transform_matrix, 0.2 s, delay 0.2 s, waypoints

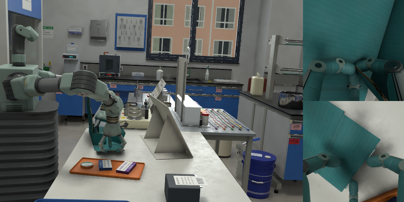R 473 -209 872, 0 12 -99, 3 -99 -12, 52, tips 0 -34 135, 30 17 135, -30 18 135. L 437 113 853, -26 -31 -92, -58 -70 40, 0, tips 0 12 133, 6 -2 130, -6 -2 130. Base. Camera 278 -1675 1389, 25 95 -17, 97 -25 5
right matrix: 1.000 0.028 -0.001 0.473 0.028 -0.992 0.120 -0.209 0.002 -0.120 -0.993 0.872; gripper: 0.052; thumb: 0.000 -0.034 0.135; index: 0.030 0.017 0.135; middle: -0.030 0.018 0.135
left matrix: 0.769 -0.585 -0.258 0.437 -0.639 -0.704 -0.309 0.113 -0.001 0.402 -0.915 0.853; gripper: 0.000; thumb: 0.000 0.012 0.133; index: 0.006 -0.002 0.130; middle: -0.006 -0.002 0.130
base: 0.000 0.000 0.000

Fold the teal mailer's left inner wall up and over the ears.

right matrix: 0.999 0.033 -0.004 0.474 0.034 -0.991 0.127 -0.191 0.001 -0.127 -0.992 0.898; index: 0.032 0.012 0.134; middle: -0.032 0.013 0.135
left matrix: 0.773 -0.570 -0.279 0.432 -0.635 -0.703 -0.322 0.111 -0.013 0.426 -0.905 0.838; gripper: 0.006; thumb: 0.000 -0.005 0.120; index: -0.012 0.007 0.114; middle: 0.012 0.007 0.114
base: 0.000 0.000 -0.001
